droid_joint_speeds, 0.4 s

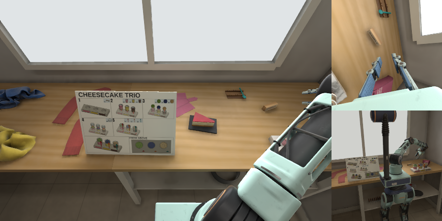R joints 48 62 -28 55 75 64 -5, 554 -568 1020, 70 2 -71, 71 2 70, 38. Torso joints 399. Base. Camera -1 135 1534, 67 0 -74, 0 -100 0

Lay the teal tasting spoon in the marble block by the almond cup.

[-0.16, 0.15, -0.02, -0.30, -0.02, -0.11, 1.03, 0.73, 0.000, 0.000, 0.000, 0.000]
